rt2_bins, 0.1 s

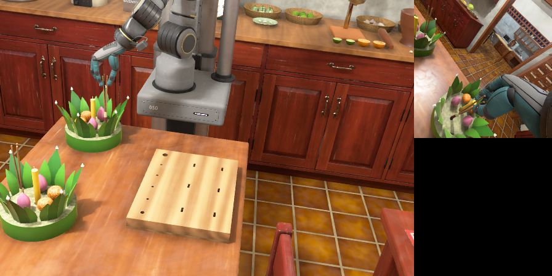R 361 -143 187, 6 -1 -100, 25 -97 3, 7, tips 13 27 104, 18 47 106, 3 46 105. Camera 1451 230 678, -87 -6 -49, -12 99 9

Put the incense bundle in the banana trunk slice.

0 128 128 126 128 128 128 255 128 128 128 128 128 128 128 128 128
